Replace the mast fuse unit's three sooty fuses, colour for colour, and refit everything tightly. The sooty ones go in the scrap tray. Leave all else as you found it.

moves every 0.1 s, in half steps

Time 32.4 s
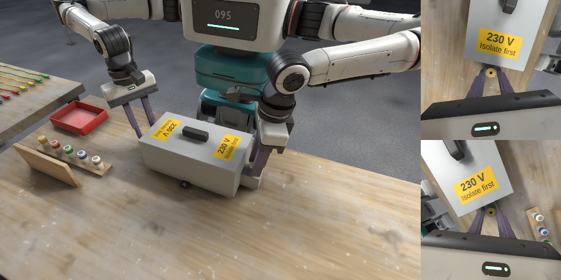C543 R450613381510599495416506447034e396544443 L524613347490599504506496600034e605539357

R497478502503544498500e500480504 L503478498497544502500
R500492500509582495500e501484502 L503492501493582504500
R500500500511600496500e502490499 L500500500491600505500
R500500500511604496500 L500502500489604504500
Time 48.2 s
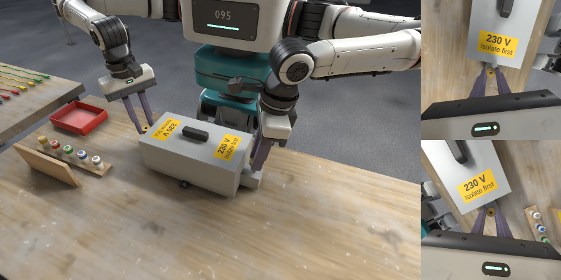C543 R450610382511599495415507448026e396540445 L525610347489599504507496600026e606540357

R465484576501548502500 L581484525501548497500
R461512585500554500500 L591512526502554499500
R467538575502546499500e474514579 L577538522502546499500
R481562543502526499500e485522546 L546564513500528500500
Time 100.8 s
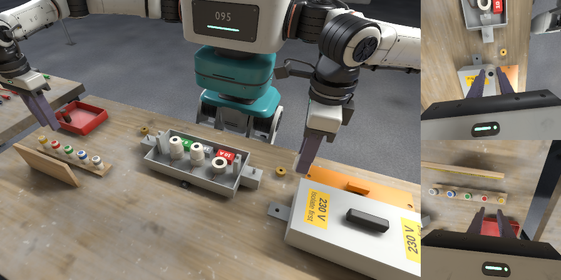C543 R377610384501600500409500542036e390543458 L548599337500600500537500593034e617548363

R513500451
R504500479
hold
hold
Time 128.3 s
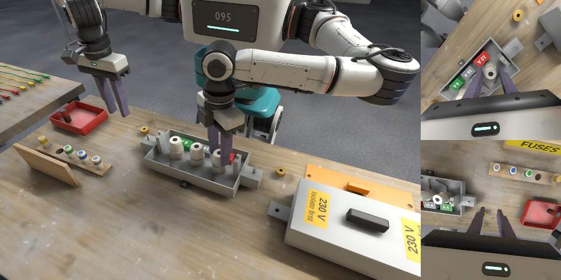C543 R430601390500600500409500541036e393535455 L503615357500600500559500419045e577553349

L500500500500398500500
L500500500500436500500
hold
L500500500500496500500
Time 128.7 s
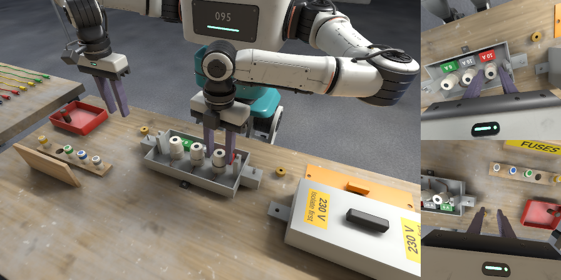C543 R430601390500600500409500541036e393535455 L503615357500600500585500448045e577554349

L500500500500500500460
L500500500500500500460
L500500500500500500460
hold
L500500500500502500463
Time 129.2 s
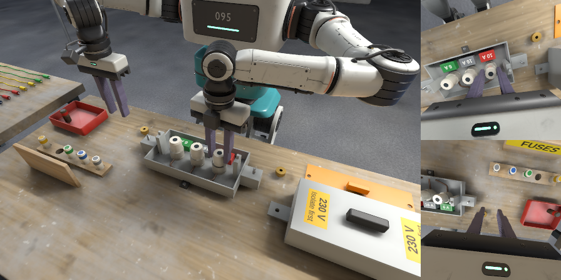C543 R430601390500600500409500541036e393535455 L503615357500600500585500448035e577554349

hold
L500500500500508500500
L500500500500546500500
L500500500500586500500e500496500
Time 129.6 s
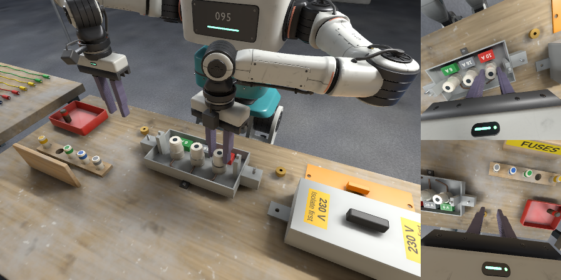C543 R430601390500600500409500541036e393535455 L503615357500600500577500436035e577554349

L500500500500606500500
L500502500500610500500
L500502500500610500500
L500502500500610500500
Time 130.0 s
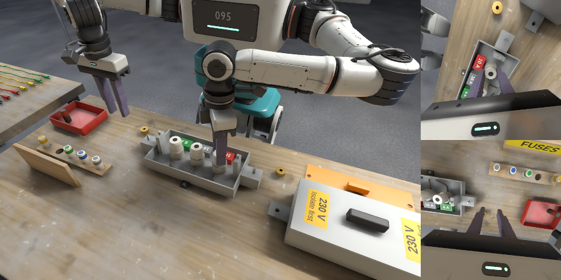C543 R430601390500600500409500541036e393535455 L503615357500600500506500400035e577554349

L500502500500612500500
L500502500500612500500
L500502500500610500500
L500502500500610500500e500496500
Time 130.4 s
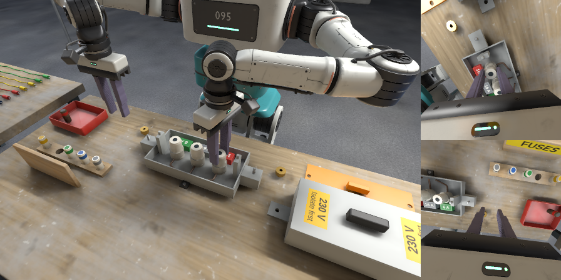C543 R430601390500600500409500541036e393535455 L503615357500600500438500422035e577554349

L499502498502610499500
L499502498502610499500
L499502498500610500500
L499502498500610500500
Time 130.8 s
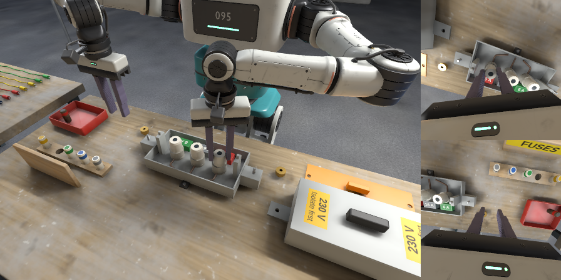C543 R430601390500600500409500541036e393535455 L503615358500600500400500504035e577554349

L499500498500610500500
L499502498500610500500
L499502498500612500500
L499500498500612500500
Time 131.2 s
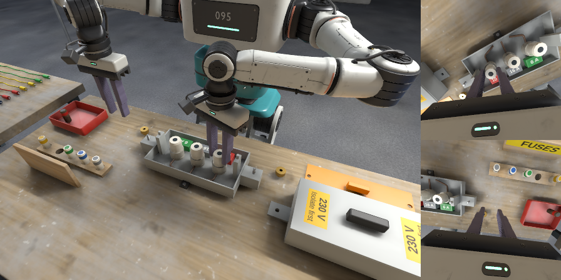C543 R430601390500600500409500541036e393535455 L503615357500600500428500569035e577554349

L499500498500610500500e496496500
L497500499500604500500
L497500499500566500500
L500500500500526500500
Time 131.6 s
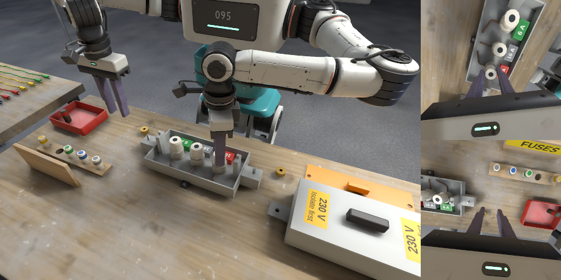C543 R430601390500600500409500541036e393534455 L502615357500600500497500600035e577554349

hold
hold
L502500499500504500510
hold
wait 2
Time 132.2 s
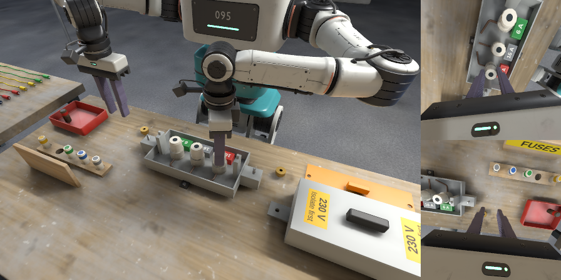C543 R430601390500600500409500541036e393534455 L502615357500600500499500600035e577554349

hold
hold
hold
hold
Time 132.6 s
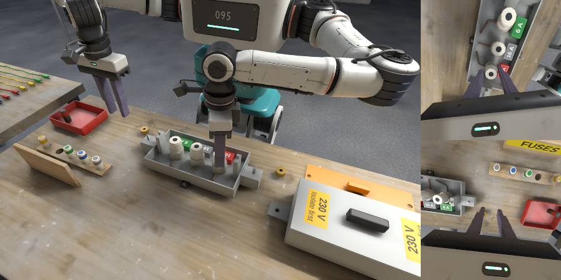C543 R430601390500600500409500541036e393534455 L503615357500600500500500600045e577554349

L500484500
L497468502
L486454508500502500500
L471450514500504500500
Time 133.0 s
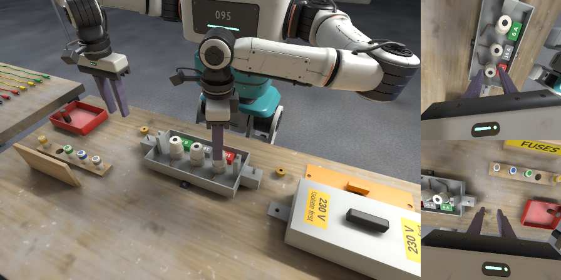C543 R430601390500600500409500541036e393534455 L500608358500600500501500600045e575551349

L440468528499508498500
L417498536499510498500
L438530529500508500500
L475548512
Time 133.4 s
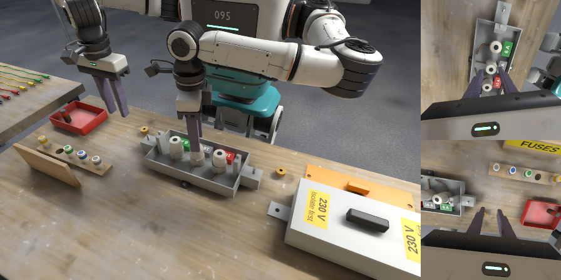C543 R430601390500600500409500541036e393534455 L487609364501600500507500600045e560550349

L497546502
L500534500
L500518500
L500506500
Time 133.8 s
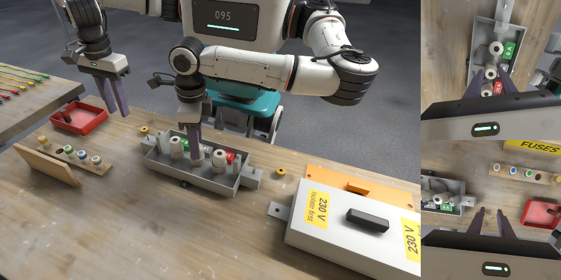C543 R430601390500600500409500541036e393534455 L487615364500600500507500600045e560554350

hold
L500500500500500500460
L500500500500500500460
L500500500500500500460
L500500500500500500460
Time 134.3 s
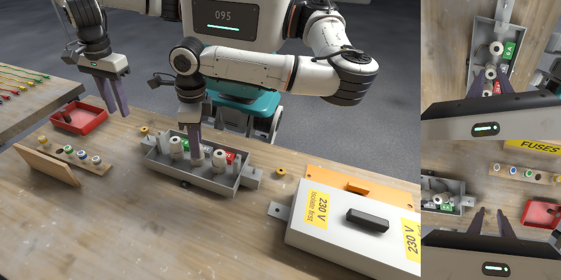C543 R430601390500600500409500541036e393534455 L487615364500600500507500600035e560554350

hold
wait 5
L500500500500456500500e502492499
L500500500500412500500
L500500500500396500500
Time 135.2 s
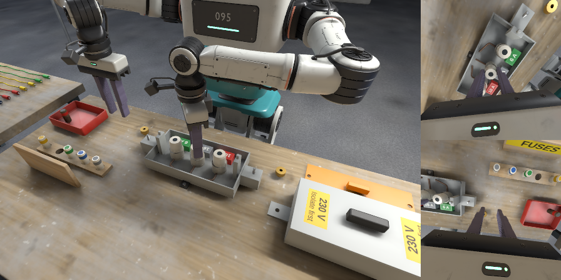C543 R430601390500600500409500541036e393535455 L487615364500600500467500594034e560553349

L500500500500396500500
L500500500500394500500
L500500500500394500500
L500500500500396500500
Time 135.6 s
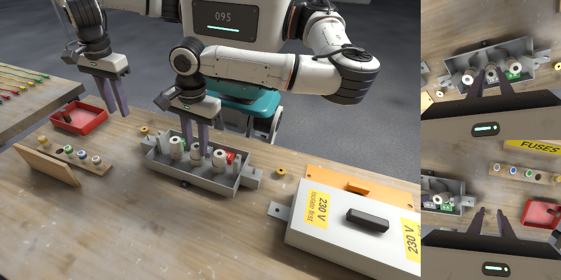C543 R430601390500600500409500541036e393535455 L487615364500600500414500551034e561553349

L500500500500396500500
L498500501500396500500
L498500501500396500500
L498500501500396500500
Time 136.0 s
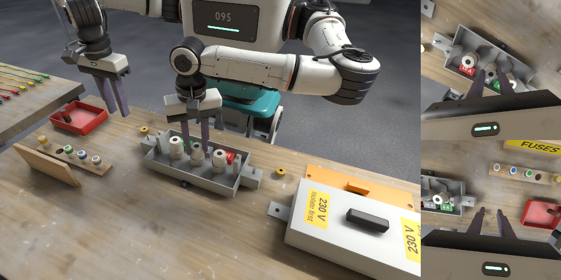C543 R430601390500600500409500541036e393535455 L487615364500600500403500475034e561553349

L498500501500394500500
L498500501500394500500
L498500501500396500500
L498500501500396500500
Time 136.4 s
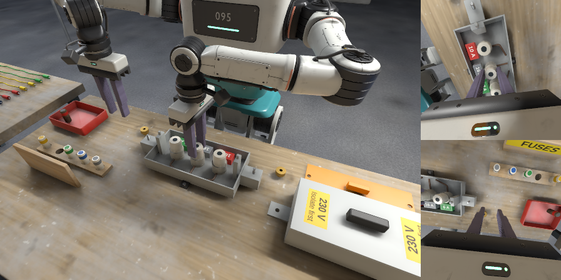C543 R430601390500600500409500541036e393535455 L487615364500600500458500409034e561553349

L497500499500396500500
L497500499500396500500e496490500
L497500499500396500500
L497500499500396500500
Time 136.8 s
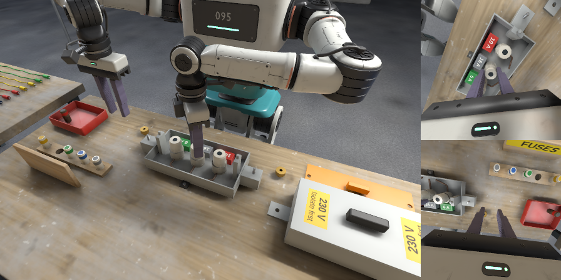C543 R430601390500600500409500541036e393535455 L487615364500600500535500406034e561552349

L497500499500394500500
L497500499500394500500
L497500499500396500500
L497500499500396500500
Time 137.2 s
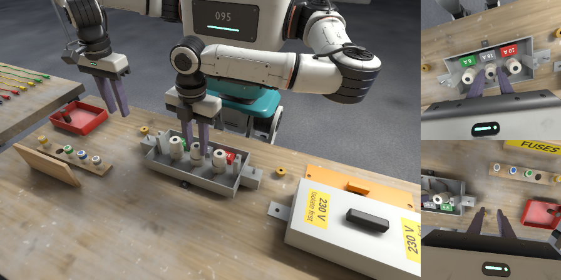C543 R430601390500600500409500541036e393535455 L487615365500600500591500459034e561552349

L499500498500396500500
L499500498500396500500
L499500498500394500500
L499500498500394500500
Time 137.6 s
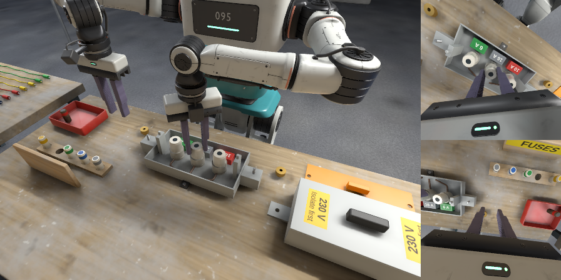C543 R430601390500600500409500541036e393535455 L487615365500600500593500536034e561553349

L499500498500396500500
L499500498500396500500
L499500498500402500510
L499500498500438500500
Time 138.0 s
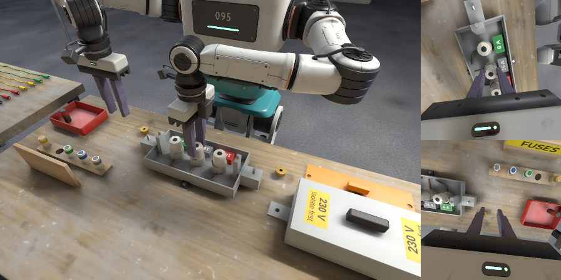C543 R430601390500600500409500541036e393535455 L487615364500600500551500586034e560553349

hold
L500500500
hold
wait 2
L500500500500546500500
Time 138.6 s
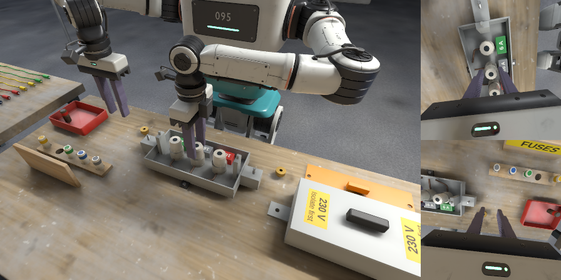C543 R430601390500600500409500541036e393535455 L487615364500600500543500590044e560553349

L500500500500592500500
L500500500500610500500
L500500500500610500500
L500500500500610500500
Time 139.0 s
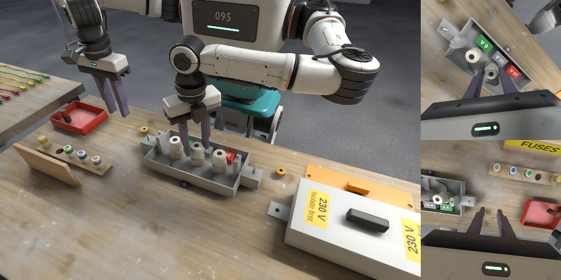C543 R430601390500600500409500541036e393535455 L487615364500600500593500537044e560553349

L500500500500610500500
L500500500500612500500
L500500500500612500500
L500500500500610500500
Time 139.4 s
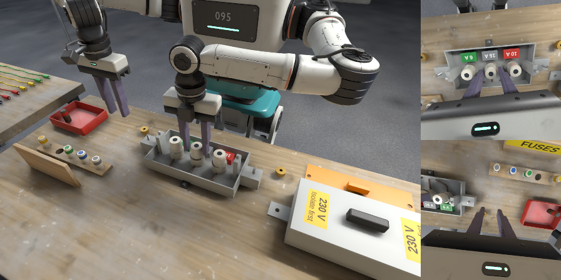C543 R430601390500600500409500541036e393535455 L487615364500600500589500455044e560553349

L500500500500610500500
L500500500500610500500
L500500500500610500500
L500500500500610500500
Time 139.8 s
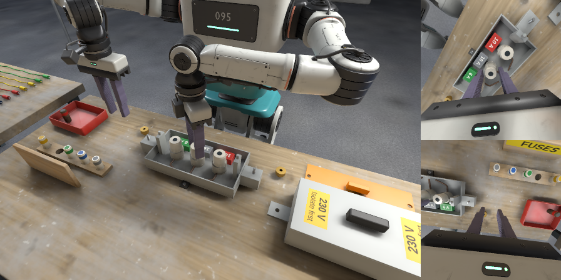C543 R430601390500600500409500541036e393535455 L487615364500600500537500407044e560553349

L500500500500610500500
L500500500500612500500e499490498
L500500500500612500500
L500500500500610500500
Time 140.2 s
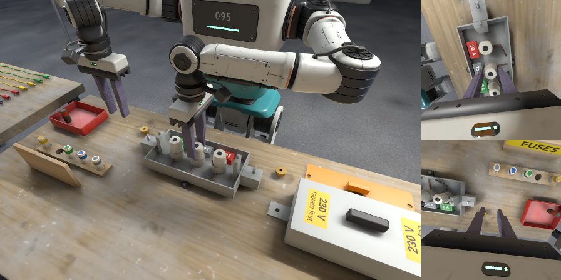C543 R430601390500600500409500541036e393535455 L487615364500600500446500416044e561552349

L500500500502610499500
L500500500502610499500
L500500500500610500500
L500500500500610500500
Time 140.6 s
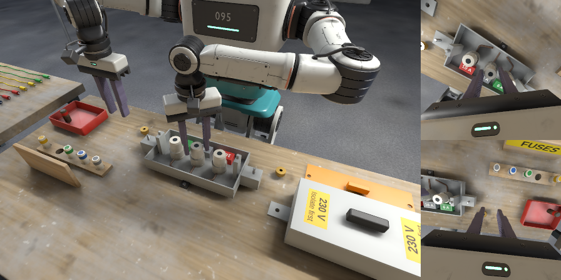C543 R430601390500600500409500541036e393535455 L487615364500600500402500483044e561553349

L500500500500604500500
L500500500500564500500
L500500500500522500500
hold
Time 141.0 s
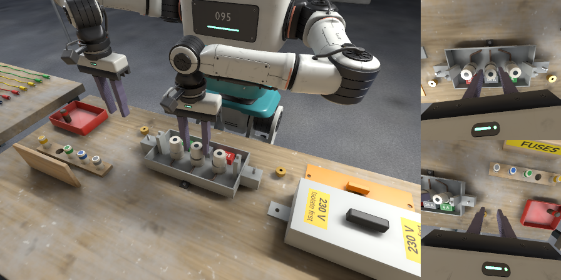C543 R430601390500600500409500541036e393535455 L487615364500600500405500532044e561553349

L500500500500500500460
L500500500500500500460
L500500500500500500460
hold
L498500501500500500465
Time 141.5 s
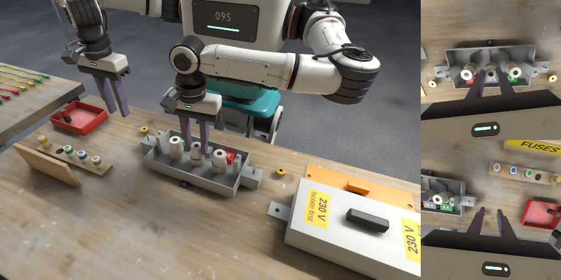C543 R430601390500600500409500541036e393535455 L487615364500600500405500532035e561553349

hold
L498500501500492500500
L498500501500452500500
L498500501500412500500
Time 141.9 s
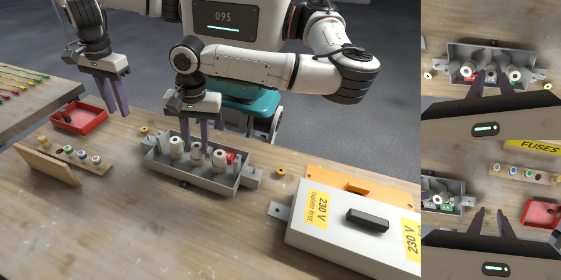C543 R430601390500600500409500541036e393535455 L487615364500600500400500508035e560553349

L498500501500394500500
L498500501500390500500
L498500501500388500500
L498500501500388500500
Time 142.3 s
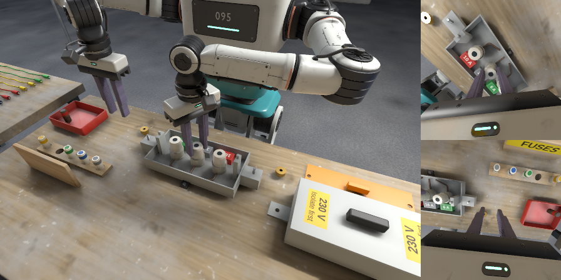C543 R430601390500600500409500541036e393535455 L487615364500600500427500432035e561553349

L498500501500388500500
L498500501500388500500
L498500501500390500500
L498500501500390500500e496492500
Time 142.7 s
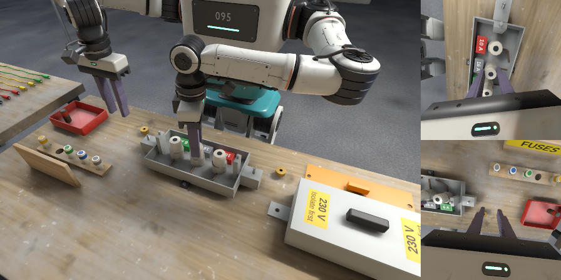C543 R430601390500600500409500541036e393535455 L487614364500600500501500400035e561553349

L498500501500388500500
L497500499500388500500
L497500499500390500500
L497500499500390500500
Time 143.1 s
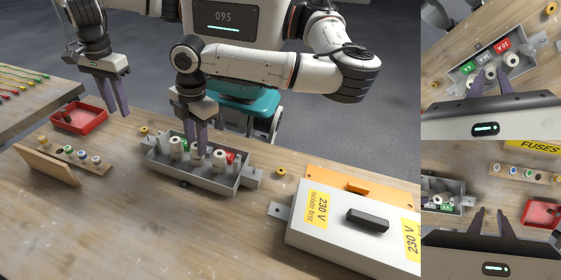C543 R430601390500600500409500541036e393535455 L487614364500600500575500433035e561552349

L497500499500388500500
L497500499500388500500
L499500498500388500500
L499500498500388500500
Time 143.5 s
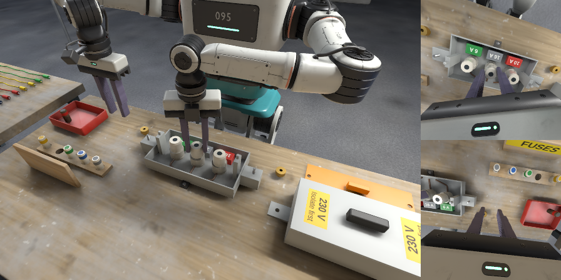C543 R430601390500600500409500541036e393535455 L487614365500600500599500511035e561552349

L499500498500388500500
L499500498500390500500
L499500498500390500500
L500500500500396500510
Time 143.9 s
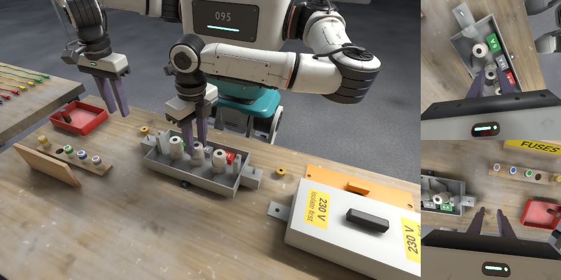C543 R430601390500600500409500541036e393535455 L487614364500600500559500581035e561553349

L500500500500436500509
L500500500500478500500
hold
hold
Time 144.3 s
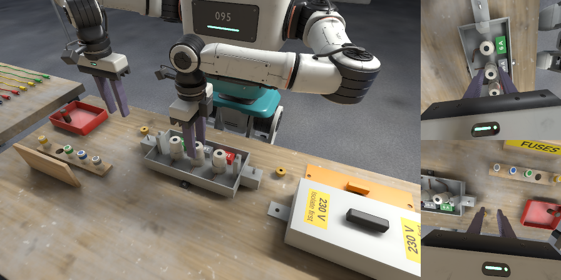C543 R430601390500600500409500541036e393535455 L487614364500600500543500590044e561553349

hold
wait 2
L500500500500546500500
L500500500500592500500
L500500500500608500500
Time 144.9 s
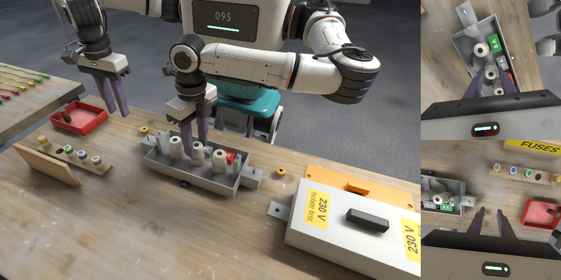C543 R430601390500600500409500541036e393535455 L487614364500600500570500571044e561553349

L500500500500610500500
L500500500500612500500e497494499
L500500500500612500500
L500500500500610500500
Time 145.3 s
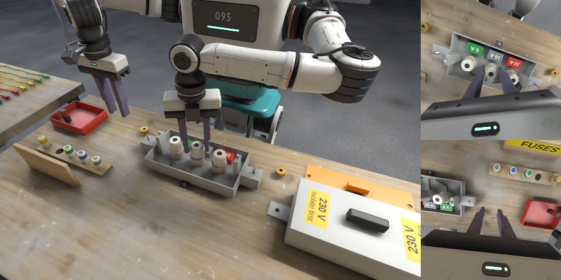C543 R430601390500600500409500541036e393535455 L487614364500600500600500495044e561552349

L500500500500610500500
L500500500500610500500
L500500500500610500500
L500500500500610500500
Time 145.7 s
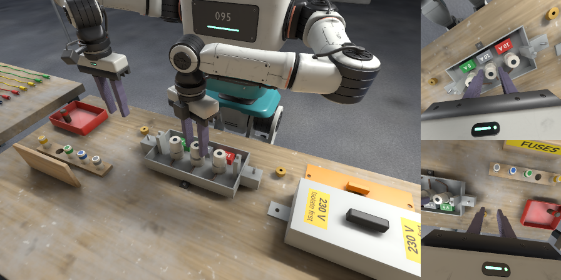C543 R430601390500600500409500541036e393535455 L487614364500600500564500423044e560553349

L500500500500612500500
L500500500500612500500
L500500500500610500500
L500500500500610500500
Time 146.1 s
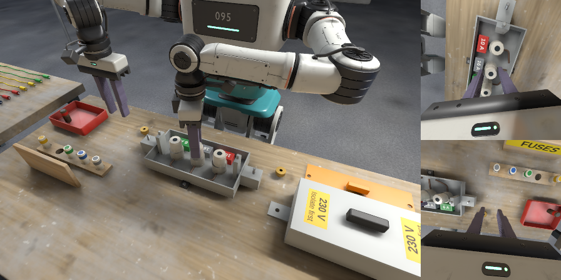C543 R430601390500600500409500541036e393535455 L487614364500600500496500400044e560553349

L500500500500610500500
L500500500500610500500
L500500500502610499500
L500500500502610499500
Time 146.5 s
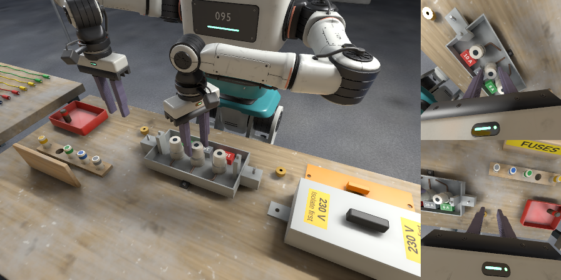C543 R430601390500600500409500541036e393535455 L487614364500600500417500444044e561553349

L500500500500610500500
L500500500500612500500
L500500500500604500500
L500500500500564500500
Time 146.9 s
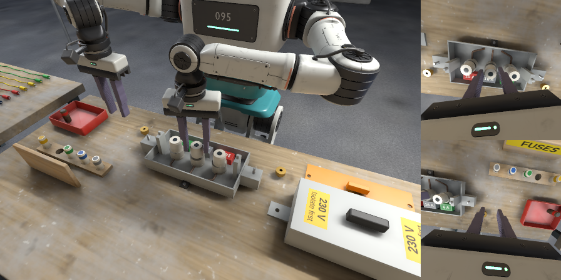C543 R430601390500600500409500541036e393535455 L487614364500600500403500522044e560553349

L500500500500522500500
hold
L500500500500500500460
L500500500500500500460
L500500500500500500460
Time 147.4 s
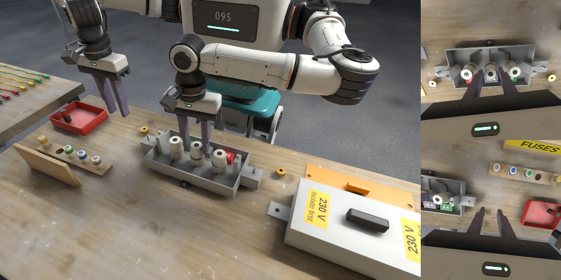C543 R430601390500600500409500541036e393535455 L487614364500600500405500532044e560553350

hold
L500500500500500500462
hold
L500500500500492500500
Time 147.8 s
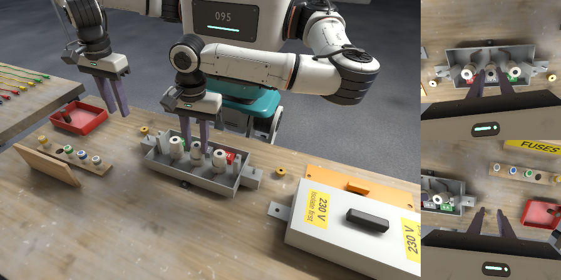C543 R430601390500600500409500541036e393535455 L487614364500600500405500531035e561553349

L500500500500452500500
L500500500500412500500e502492499
L498500501500394500500
L498500501500390500500
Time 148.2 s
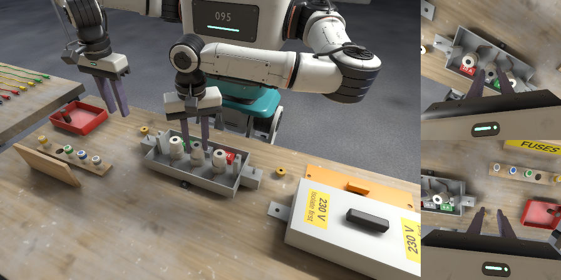C543 R430601390500600500409500541036e393535455 L487614364500600500405500468035e561552349

L498500501500388500500
L500500500500388500500
L500500500500390500500
L500500500500390500500
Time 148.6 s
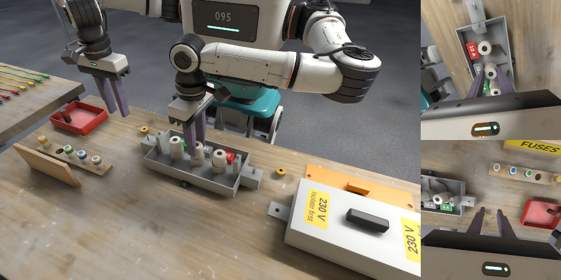C543 R430601390500600500409500541036e393535455 L487614364500600500460500408035e561552349

L498500501500390500500
L498500501500390500500
L500500500500388500500
L500500500500388500500
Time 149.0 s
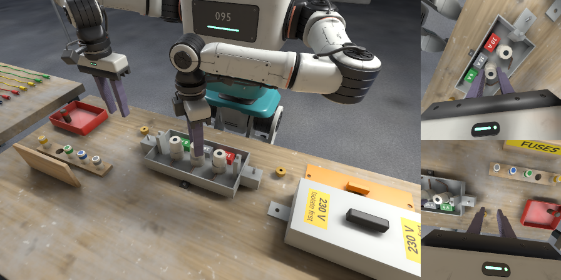C543 R430601390500600500409500541036e393535455 L487614364500600500542500409035e561552349

L500500500500390500500
L498500501500390500500
L498500501500390500500
L500500500500390500500
